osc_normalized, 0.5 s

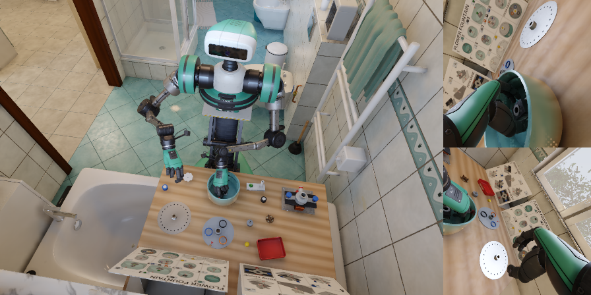R 504 -184 205, 33 -8 -94, 75 62 21, 38, tips 15 20 124, 24 73 125, 6 73 125, -10 40 66, -21 39 60. L 452 37 32, 7 33 -94, -98 19 -1, 46, tips 15 -15 124, 23 -76 126, 6 -76 126, -10 -40 60, -22 -41 53. Base. Camera 1046 75 1220, -59 -6 -81, -14 99 3

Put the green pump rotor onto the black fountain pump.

[-0.043, 0.066, 0.043, -0.007, -0.001, 0.076, 0.20, 0.000, 0.000, 0.000, 0.000, 0.000, 0.000, 0.000, 0.000, 0.000, 0.000, 0.000, 0.000, 0.000, 0.000, 0.000, 0.006, 0.029, 0.270, -0.026, -0.024, -0.049, 0.04, 0.000, 0.000, 0.000, 0.000, 0.000, 0.000, 0.000, 0.000, 0.000, 0.001, 0.000, 0.020, 0.000, 0.003, 0.017, 0.000, 0.000, 0.000]
